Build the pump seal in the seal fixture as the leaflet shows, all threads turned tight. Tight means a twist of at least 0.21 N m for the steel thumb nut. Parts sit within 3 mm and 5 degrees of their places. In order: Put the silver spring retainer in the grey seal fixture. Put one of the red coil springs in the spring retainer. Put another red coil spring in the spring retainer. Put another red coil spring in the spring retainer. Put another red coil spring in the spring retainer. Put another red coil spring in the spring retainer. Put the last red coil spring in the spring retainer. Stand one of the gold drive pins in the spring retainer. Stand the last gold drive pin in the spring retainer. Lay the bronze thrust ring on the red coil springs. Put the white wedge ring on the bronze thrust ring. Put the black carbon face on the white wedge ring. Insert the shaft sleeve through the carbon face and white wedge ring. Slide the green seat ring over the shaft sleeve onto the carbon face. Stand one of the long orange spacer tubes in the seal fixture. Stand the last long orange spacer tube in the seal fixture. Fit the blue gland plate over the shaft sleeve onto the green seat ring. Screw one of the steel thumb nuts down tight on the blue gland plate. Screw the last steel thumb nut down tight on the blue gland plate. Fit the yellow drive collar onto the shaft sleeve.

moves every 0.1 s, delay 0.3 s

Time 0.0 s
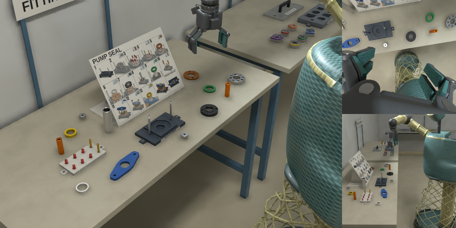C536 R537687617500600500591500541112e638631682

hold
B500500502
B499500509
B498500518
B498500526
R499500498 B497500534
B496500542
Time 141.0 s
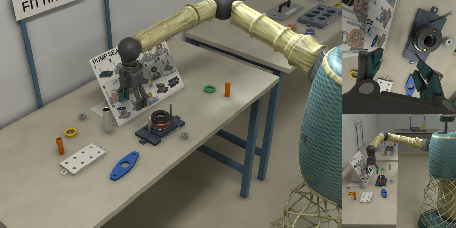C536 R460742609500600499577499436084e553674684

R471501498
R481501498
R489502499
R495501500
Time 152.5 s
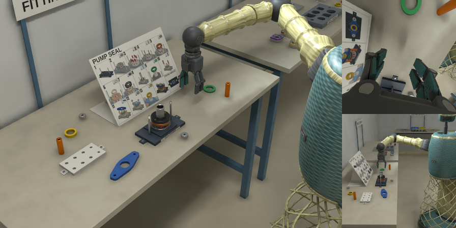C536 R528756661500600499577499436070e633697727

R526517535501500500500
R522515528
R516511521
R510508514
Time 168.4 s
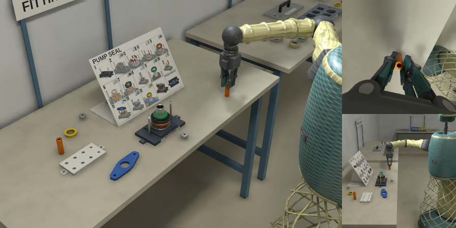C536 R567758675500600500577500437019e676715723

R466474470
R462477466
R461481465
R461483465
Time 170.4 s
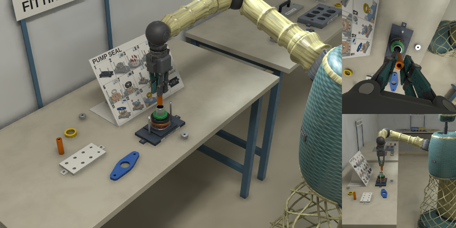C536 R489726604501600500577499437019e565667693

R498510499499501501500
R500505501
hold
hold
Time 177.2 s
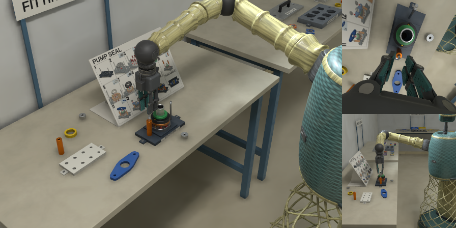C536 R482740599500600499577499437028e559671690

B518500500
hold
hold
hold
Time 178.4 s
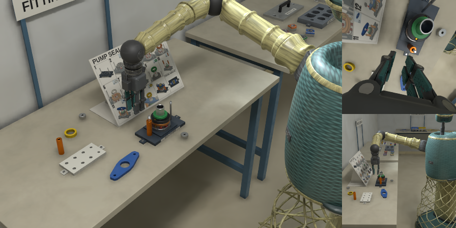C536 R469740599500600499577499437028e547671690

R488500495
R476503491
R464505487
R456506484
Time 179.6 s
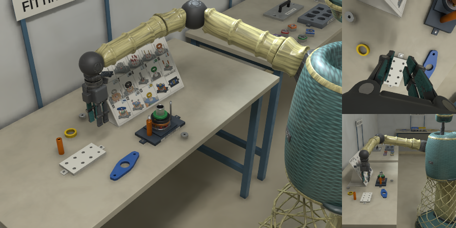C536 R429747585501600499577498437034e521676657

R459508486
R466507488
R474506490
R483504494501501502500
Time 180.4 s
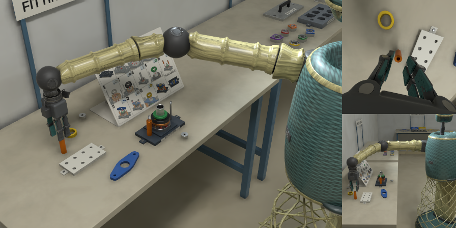C536 R399753574500600500577500436034e507686623

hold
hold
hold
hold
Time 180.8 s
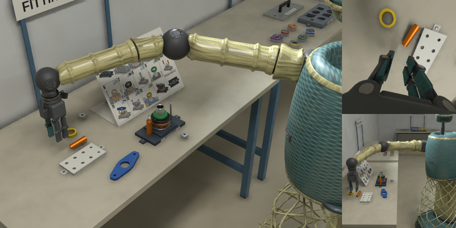C536 R398753574500600500577500436034e507686623

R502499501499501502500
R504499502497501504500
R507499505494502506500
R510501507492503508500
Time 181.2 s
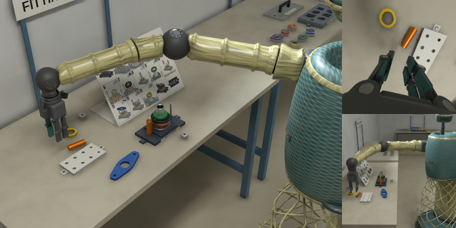C536 R398753574500600500577500436034e507686623

R512502509490504510500
R513502510489504511500
R514502510489504511500
R514504510488505511500
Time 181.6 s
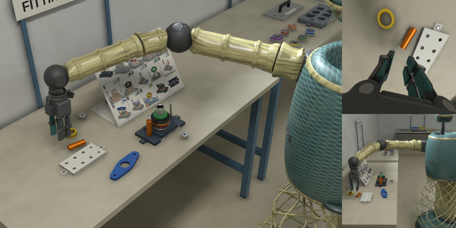C536 R401753576491599493575502434034e511685637

R513506510488505512500
R512507510488504512500
R510508508489504511500
R508509507489504511500
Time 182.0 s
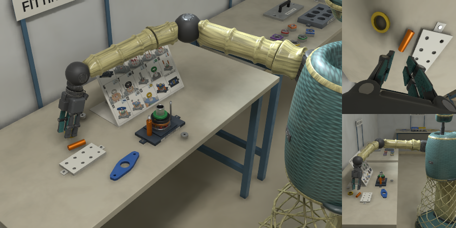C536 R407755580473594478570503428034e521686660

R506509505490504511500
R504509504491503509500
R503508502493503507500
R501506500495502506500
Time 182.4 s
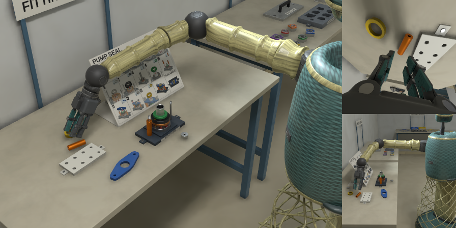C536 R411758584456583465564502423034e531691676

R501504500496501504500
hold
R500500499499500501500
hold
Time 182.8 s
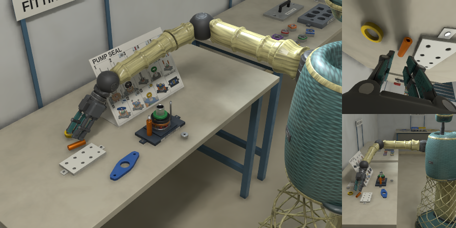C536 R412762585445572459560501420034e536696683

hold
hold
R500503499
R500507499500501500500
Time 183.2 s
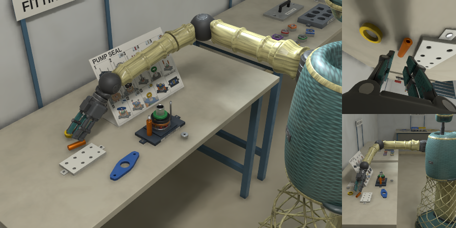C536 R412762585444571457560500420034e537696683

R500511498
R501514498
R501514499e499509500
R500510499
R500506499500501500500
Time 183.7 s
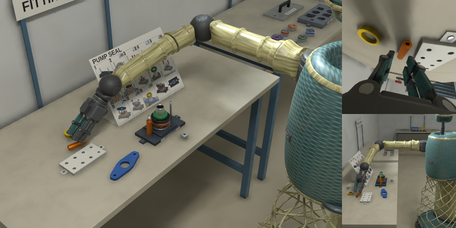C536 R412765585443571458560500420034e536697683

R500502499
R501501499
hold
hold
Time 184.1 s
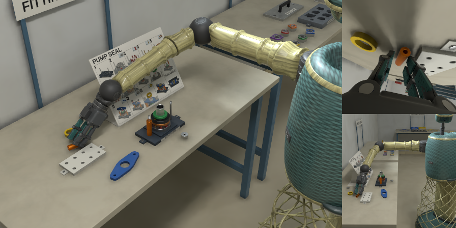C536 R412770584443571458559500419034e536700682

hold
R500499499500500500480
hold
hold
R500500500
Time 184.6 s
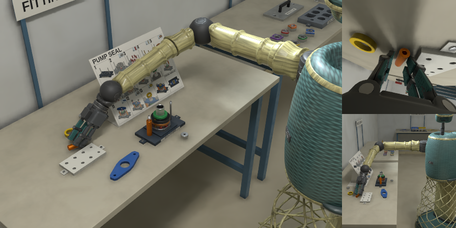C536 R412770584443571458559500419034e536700682

hold
hold
R501493500500500500490
R501485500
R501474500
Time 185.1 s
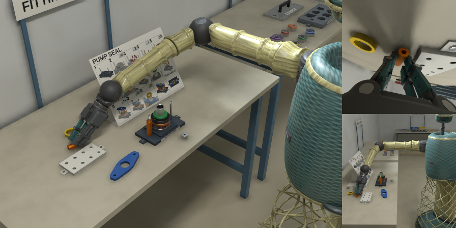C536 R412770584443571458559500419021e536700682

R503467500501499501500
R508461502506493504500
R513460505511487508500
R517464507514484510500e515483514
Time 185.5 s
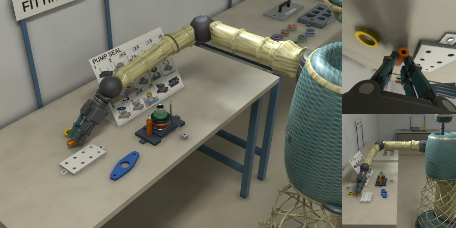C536 R412764585443571458559500419021e536697683

R521471508516482510500e516488515
R523477509517482511500
R525479510516481511500
R527482511516481510500
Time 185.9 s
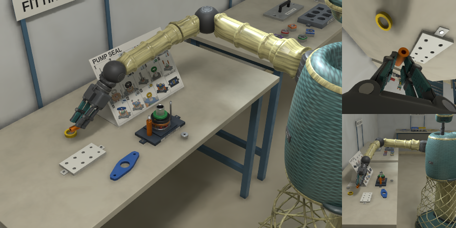C536 R419746587442570459572521434021e543688690

R529484512517482510500
R530487512517482511500
R531488513516481511500
R532489513516482510500
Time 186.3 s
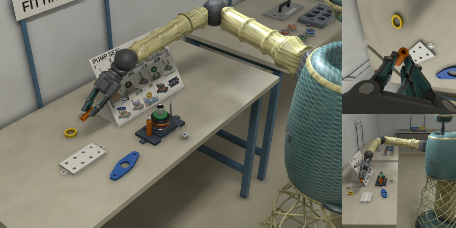C536 R429738592441570460580545461021e550684696

R533491514517482509500
R534492514517481510500e529502518
R534493514517481510500
R534494514517482510500
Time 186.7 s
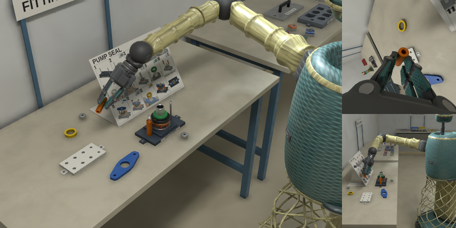C536 R444733598440570462575566502021e565680706

R534494514517482510500
R534495514517482509500
R535496514517482509500
R534497514517482509500
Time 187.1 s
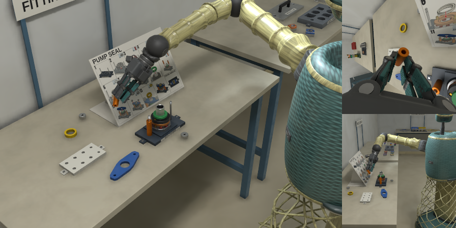C536 R457730604439570463561571535021e576681712

R534498514518481509500
R534499513518481509500
R533499513517482509500
R532500513517482509500
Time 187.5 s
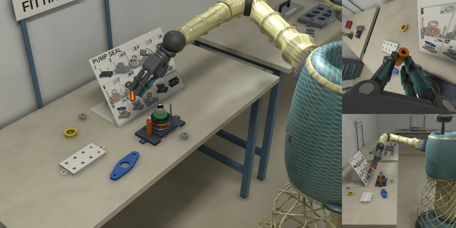C536 R473728611439570464536566566021e590683719

R531502513517482509500
R530503513518481509500
R528503512518481509500
R526504510517482509500
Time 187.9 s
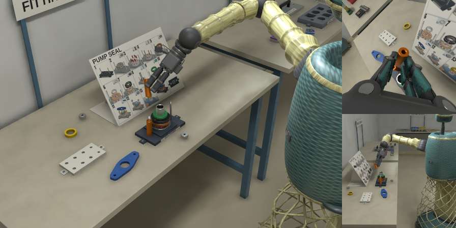C536 R489728618438570466502545589021e610690725

R524506509517482509500
R520508508516484508500
R515510507514487506500
R510513504508492503500
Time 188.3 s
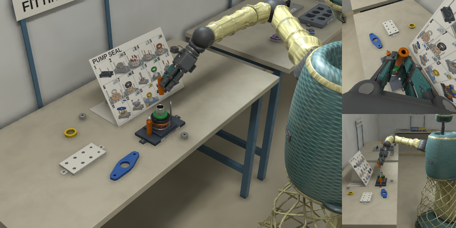C536 R501730623437570467470518594021e624697727

R506515502
R503513501
R501508500
hold
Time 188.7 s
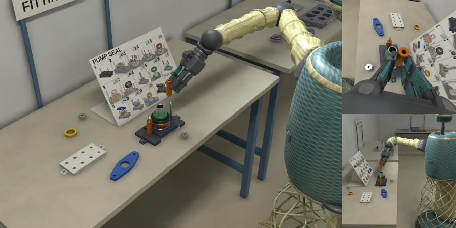C536 R507734626437570468455500589021e630701727

hold
hold
hold
hold
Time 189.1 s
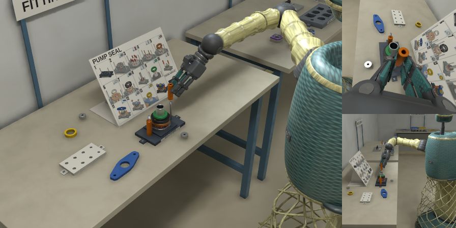C536 R508738626437570467455501589021e631702727

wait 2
R501500499
R501502499
R501505499
R501505500
R500504500
R500503499
R500503499
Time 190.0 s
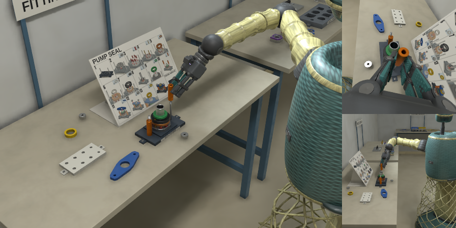C536 R508739626437570467455501589021e631702727

R501504499
R501504499
R500502499
hold
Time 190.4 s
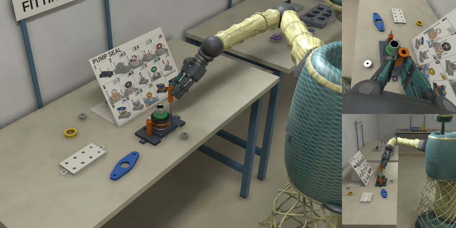C536 R508741626437571468455501589021e632702727

R500500500
hold
hold
R500503499
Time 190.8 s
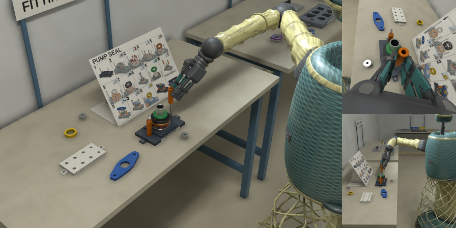C536 R508742626437571467455501589021e632702727

R500507499
R500512499
R500516500
R500519500
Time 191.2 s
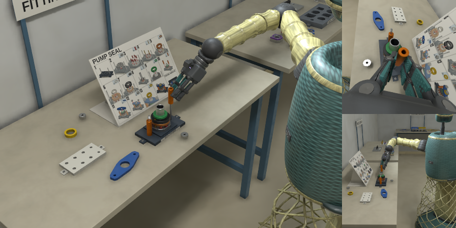C536 R508744626437570467455501589021e632702727

R501522499
R501523499
R500523500501500500500
R500520500
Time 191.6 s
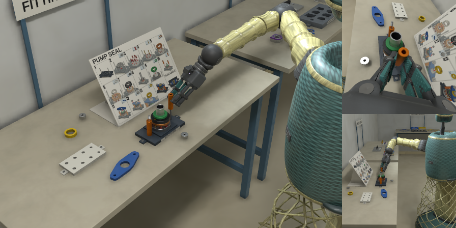C536 R508752626437570467455501589021e631703727

R500517499
R500512499
R501508499
R501505499
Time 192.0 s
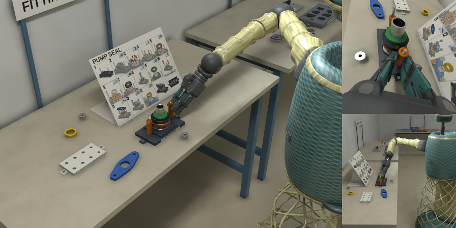C536 R508762626437571468455500589021e630703727

R500503499
hold
hold
R500500499
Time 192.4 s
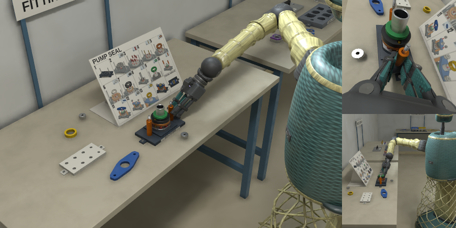C536 R508764626437571468455500589021e629703727

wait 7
R500500499500500500510
R500500499500500500507
hold
R500499500
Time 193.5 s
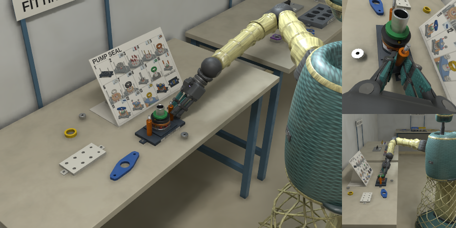C536 R508764626437570468455500589021e629703727

hold
hold
R500499499500500500540
R503494501500500500540
R506487502500500500539
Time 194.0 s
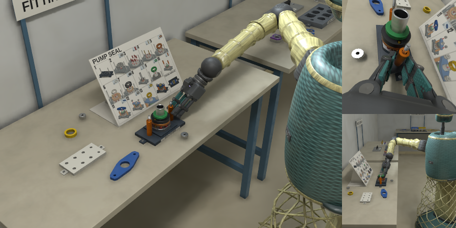C536 R508764626437570468455500589028e629703727

R507476502
R506468500499502498500
R502465495495509493500
R497467489490515488500
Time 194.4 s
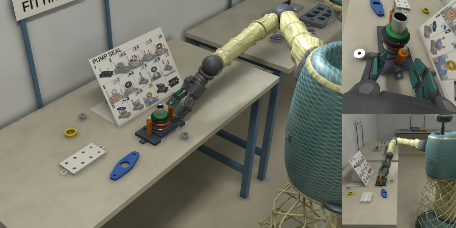C536 R510760627437570468455500589072e634704727

R492472485489518486500
R489476483489519486500
R487481481490519487500
R485484479490520487500
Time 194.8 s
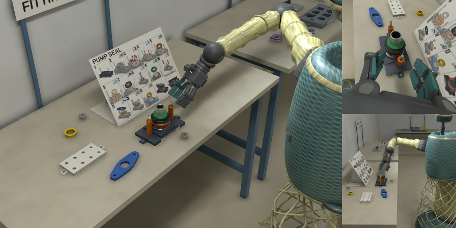C536 R510747625440574470467511594072e630702727

R484488478491520487500
R484489476491520487500
R483491476492520488500
R483493475492521488500
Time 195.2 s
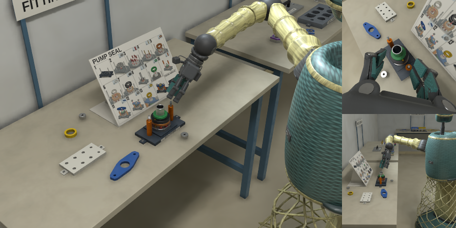C536 R504738616449582475505532595072e606687724

R482496474493522488500e454478480
R481498474494522489500
R481499473494522489500
R482500473494522489500
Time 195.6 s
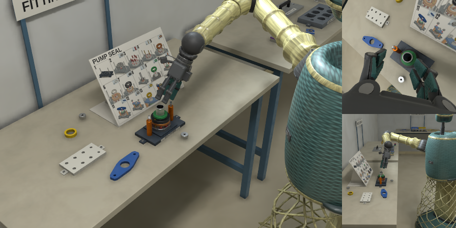C536 R498734607457588478536538585072e591678718

R481502473495523490500
R480504472496523490500
R480506472497523490500
R481508472497523491500e462492467
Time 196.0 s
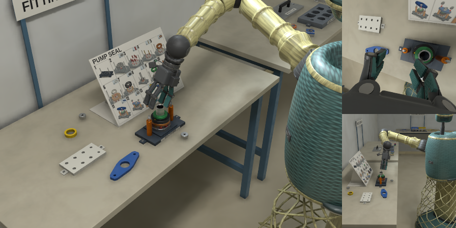C536 R488734594468593484572535560072e566667703

R481510473497524491500e464497468
R481512473498524491500
R481514473499523492500
R481516472500524492500
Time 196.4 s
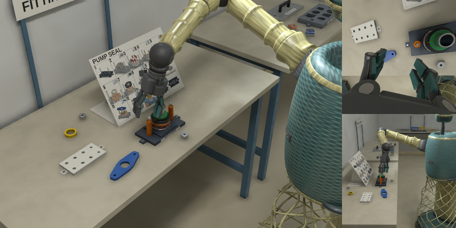C536 R481737583477597489591525533072e553663692

R482518473500524492500
R482522474501524493500
R482526475502524493500
R484529476502523494500
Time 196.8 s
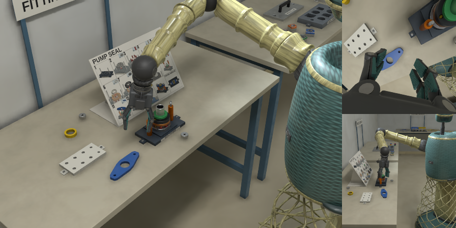C536 R472743571488599494599512497072e538661676

R486531480501517496500
R490531486501510498500
R494526492
R497521495500501500500
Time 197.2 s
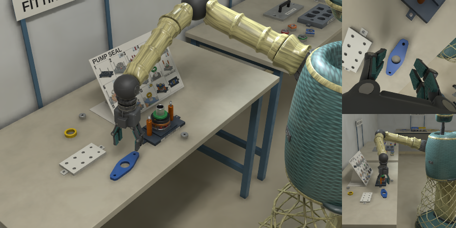C536 R464756559499600500591501458072e523665656

R499514497
R500508499
R500503500
hold
